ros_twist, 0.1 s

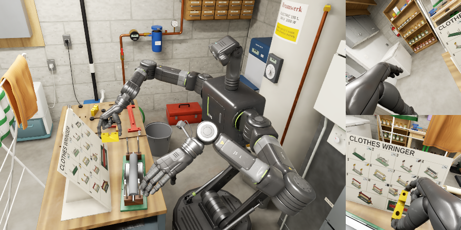R 578 -102 187, 10 43 -90, 97 -24 0, 49, tips 15 4 125, 15 89 125, 6 45 63, -10 42 56, -22 42 51. L 496 330 272, 34 7 -94, -92 -18 -34, 96, tips 15 12 123, 21 -106 124, 4 -106 125, -13 -107 122, -28 -104 102. Base. Camera 682 844 881, -34 -77 -54, -92 38 3

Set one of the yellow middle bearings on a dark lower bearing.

right_twist: {linear: {x: -0.034, y: 0.242, z: 0.019}, angular: {x: 0.03, y: -0.05, z: -0.10}}
right_gripper: {position: 0.033}
right_thumb: {thumb_x: 0.000, thumb_y: 0.000, thumb_z: 0.000}
right_index: {index_x: 0.000, index_y: 0.000, index_z: 0.000}
right_middle: {middle_x: 0.000, middle_y: 0.000, middle_z: 0.000}
right_ring: {ring_x: 0.000, ring_y: 0.000, ring_z: 0.000}
right_little: {little_x: 0.000, little_y: 0.000, little_z: 0.000}
left_twist: {linear: {x: 0.000, y: 0.000, z: 0.000}, angular: {x: 0.00, y: 0.00, z: 0.00}}
left_gripper: {position: 0.096}
left_thumb: {thumb_x: 0.000, thumb_y: 0.000, thumb_z: 0.000}
left_index: {index_x: 0.000, index_y: 0.000, index_z: 0.000}
left_middle: {middle_x: 0.000, middle_y: 0.000, middle_z: 0.000}
left_ring: {ring_x: 0.000, ring_y: 0.000, ring_z: 0.000}
left_little: {little_x: 0.000, little_y: 0.000, little_z: 0.000}
cmd_vel: {linear: {x: 0.000, y: 0.000}, angular: {z: 0.00}}
